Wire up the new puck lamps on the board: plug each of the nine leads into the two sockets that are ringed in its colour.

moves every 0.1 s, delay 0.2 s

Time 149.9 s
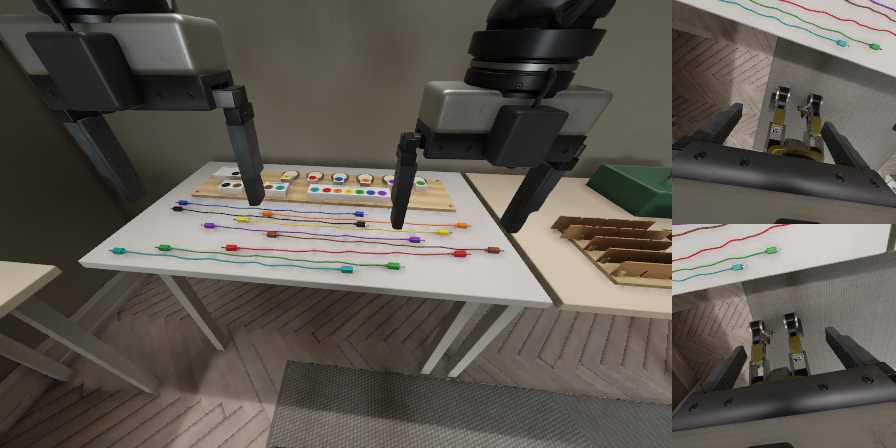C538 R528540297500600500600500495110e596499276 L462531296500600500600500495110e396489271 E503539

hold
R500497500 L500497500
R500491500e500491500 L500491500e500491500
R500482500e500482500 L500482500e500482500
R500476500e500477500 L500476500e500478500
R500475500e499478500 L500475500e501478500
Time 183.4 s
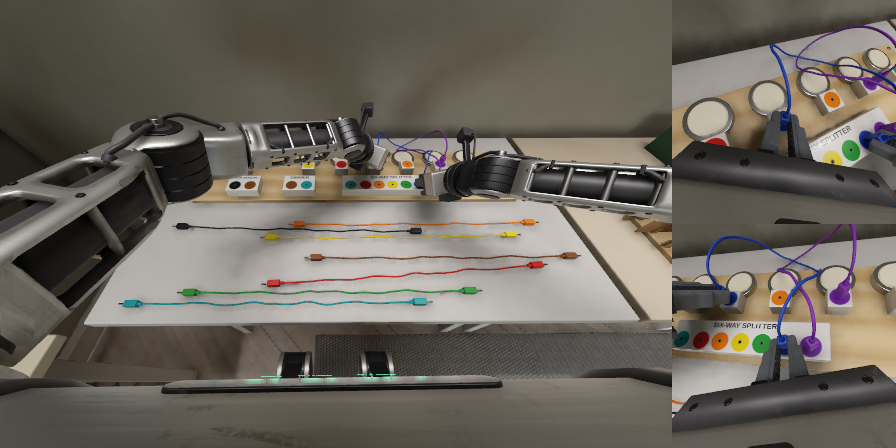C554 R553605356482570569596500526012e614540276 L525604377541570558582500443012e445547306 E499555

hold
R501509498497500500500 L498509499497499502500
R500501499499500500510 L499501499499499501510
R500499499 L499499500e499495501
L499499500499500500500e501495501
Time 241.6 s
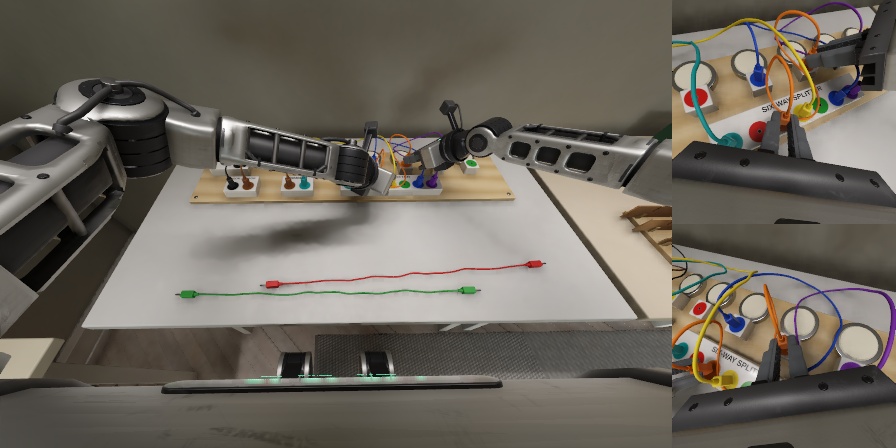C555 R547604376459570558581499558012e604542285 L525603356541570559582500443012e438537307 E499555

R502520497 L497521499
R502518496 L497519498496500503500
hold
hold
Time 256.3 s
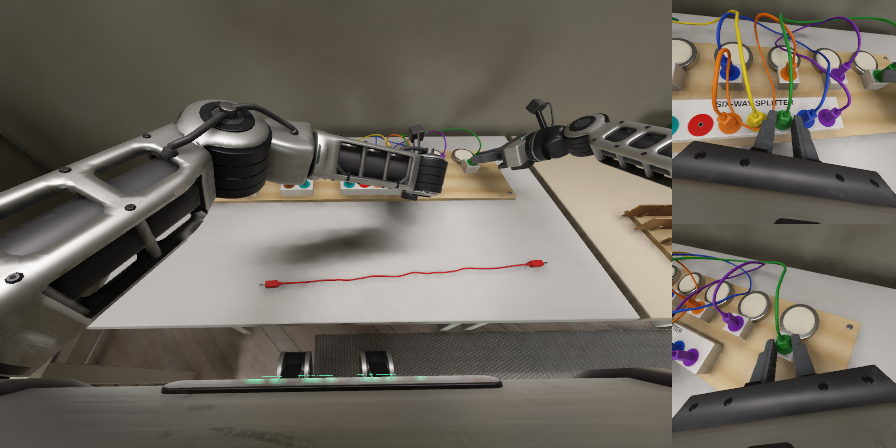C555 R595603376459571558581500558022e612540277 L543603355518571569597500475022e466540302 E499555

R509462480499498496500e516474479 L485461480497502503500e478470510
R510458474496496493500 L478458474495505506500e473464510
R507463471493493487500 L474463474491509512500
R504472472491490482500 L473472476486512516500
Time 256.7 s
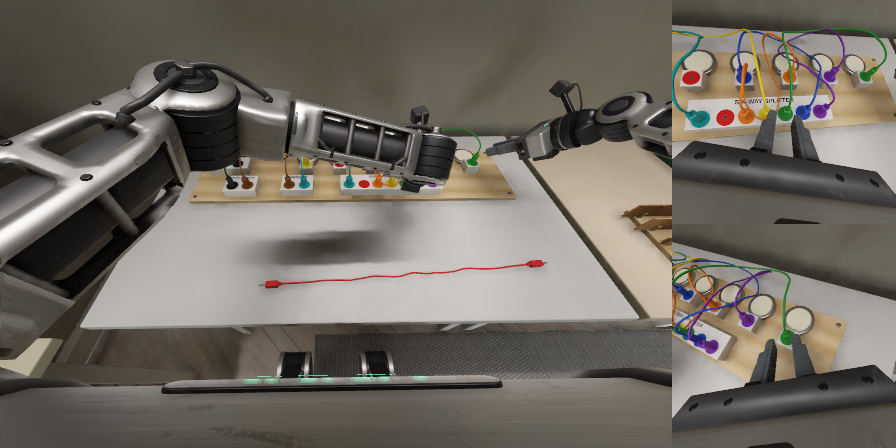C555 R598590370461573556580497560022e617534271 L538590348517573566596502473022e461533304 E499555

R503480473490488480500 L472480477484513518500
R503485472490488479510 L471485477484513518510
R503488472490489478500 L470488477484514519500
R503491472490489478500 L469491477484514519500
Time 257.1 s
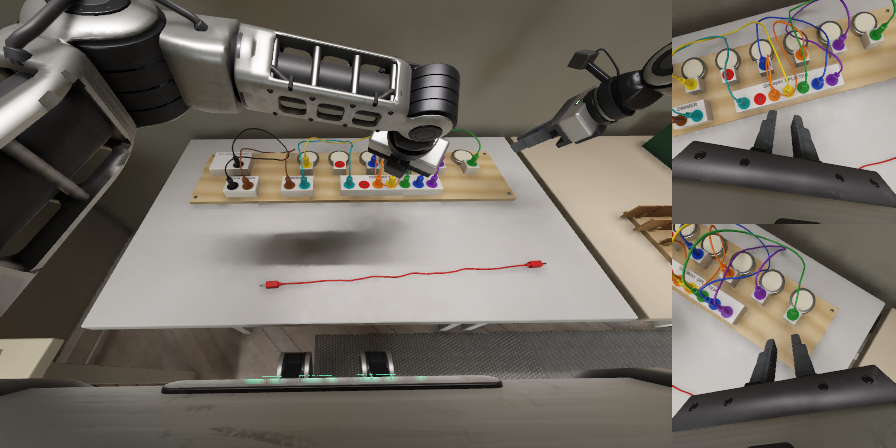C555 R600578356478590539566485574032e621524263 L524578336507589546586518452032e449519306 E499555

R503494471490488479500 L468495476484514518500e493490499
R503497470490488479500 L467498475484514518500e494492499
R503501470490489479500 L467500475485513519500e495495499
R503504470490489479500 L467503474485513519500e497500500
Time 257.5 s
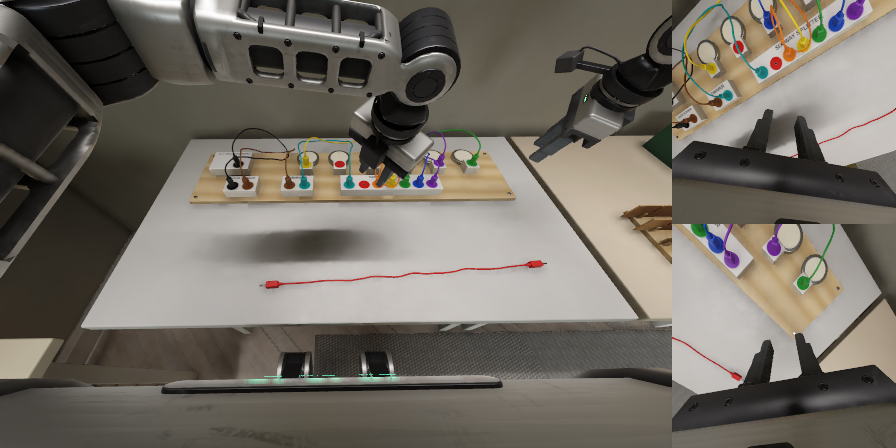C555 R602575343503597523546478586032e621521261 L510575326489596524567526430032e445514306 E499555

R504507469490489480500 L467507474484513518500e497501500
R504509469490489480500 L466510474484513518500e499496499
R504512469490489479500 L467513474485514518500e502495499
R505515469490489479500 L468515473485514518500e505495499
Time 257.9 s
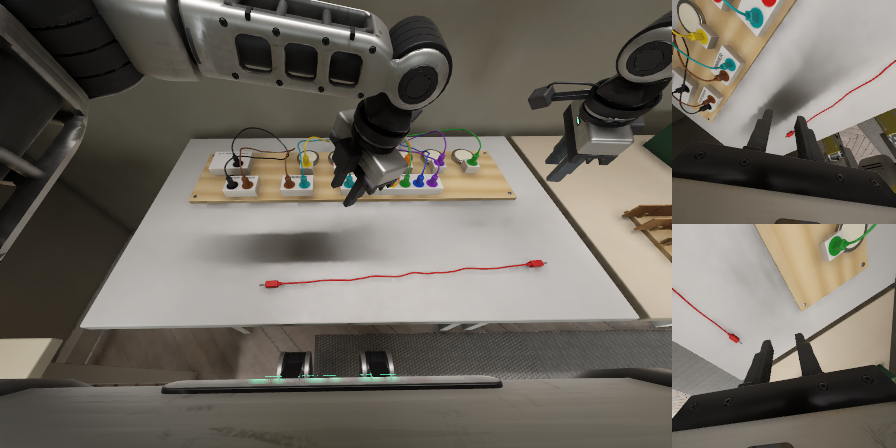C555 R603576331527595513526480594032e621520260 L498576316469595509547524415032e444513306 E499555

R505518470490489479500 L467518473484513518500e512490497
R505521470490489480500 L467520473485513518500e513495498
R506525467490490481500 L465523472486512517500e508507501
R507529466492491483500 L463528471488511515500e504517503
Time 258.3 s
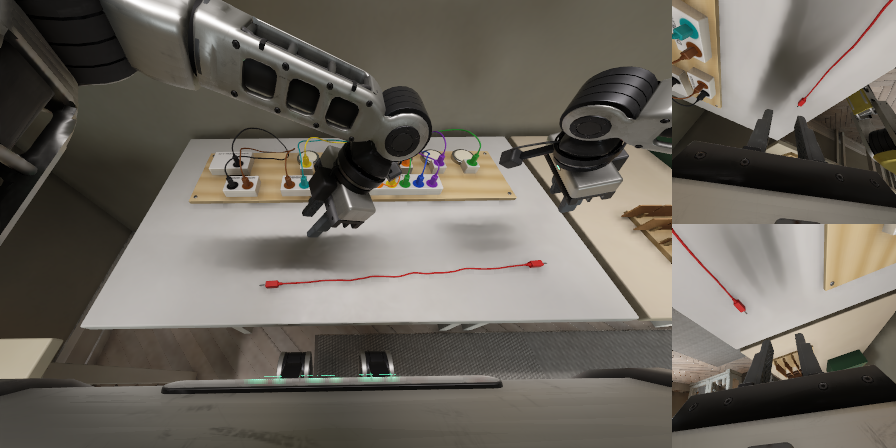C555 R605583318555583507504489599032e621521261 L483584304444583497523512403032e446510305 E499555

R507534469495494489500 L464534473492507509500
R506537474 L469536478496503504500
R503534483499499499500e501514499 L480533486e494513503
R502527491e499514502 L491527493e496522503
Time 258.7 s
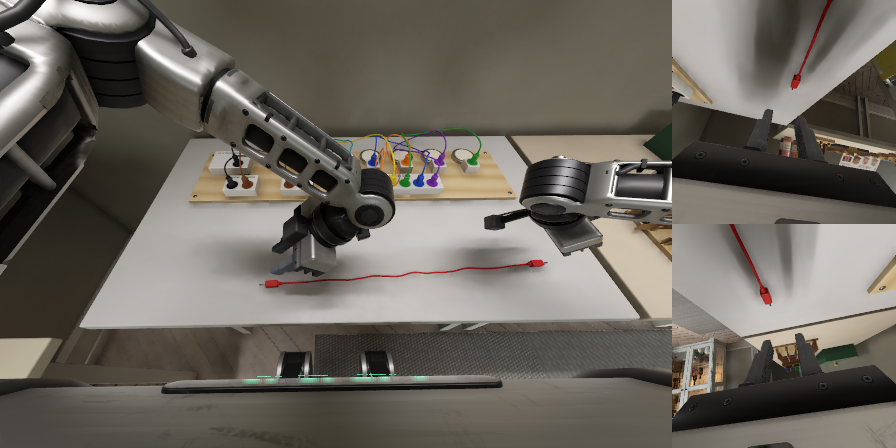C555 R608599303570571506492499600032e621527261 L466599291429571494508500400032e447518306 E499555

R501516497e499508502 L497515497
Re499503501 L499506499
hold
hold
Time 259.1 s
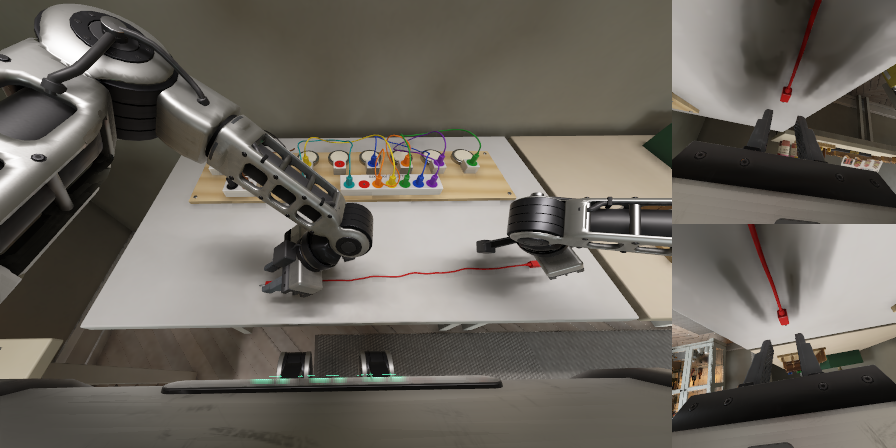C555 R609607300571571506491500600032e621531262 L463607289429570494508500400032e446525307 E499555

hold
hold
R498506503500501500493 L500505502500500500493
R497512505 L500512503
R497515504500501500500 L500516502
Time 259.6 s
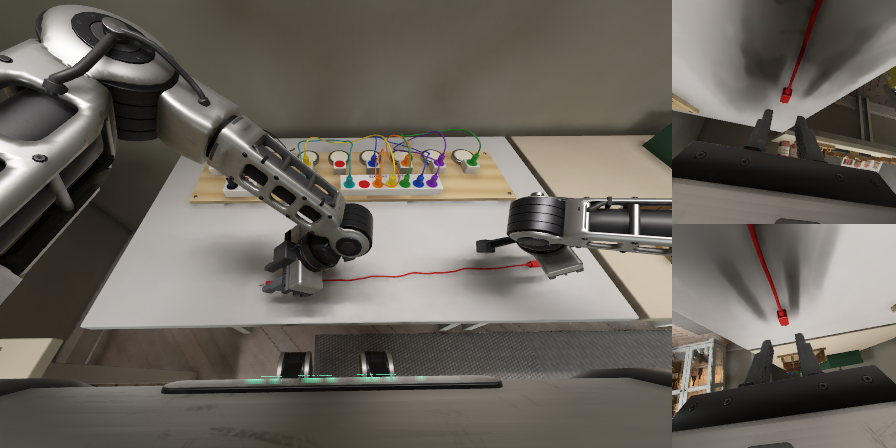C555 R609607300571571506492500600032e621531262 L463607290429571494508500400032e446525307 E499555

R499515501 L500515501
R500511500 L500511500
R500507500500500500492 L500507500500500500492
R500505500 L500505500
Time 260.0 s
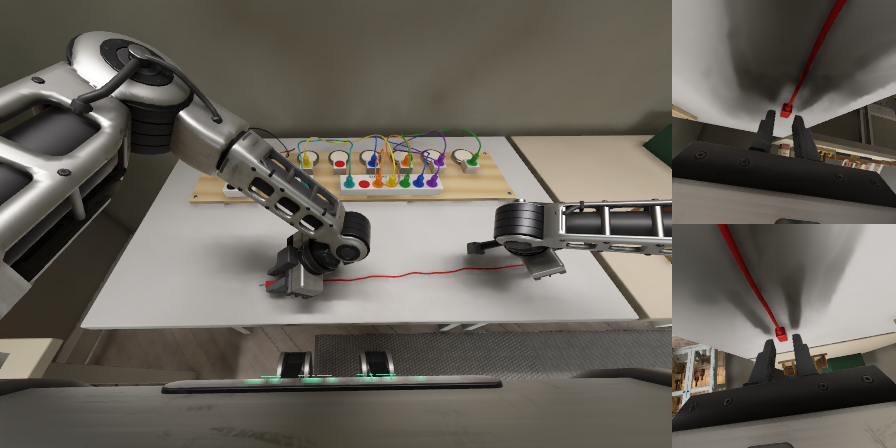C555 R608613302571571505493500600025e619533266 L463613290429570494508500400025e447529307 E499555

R500505500 L500505500
R500503500
hold
R500501500500500501483 L500501500500500500483
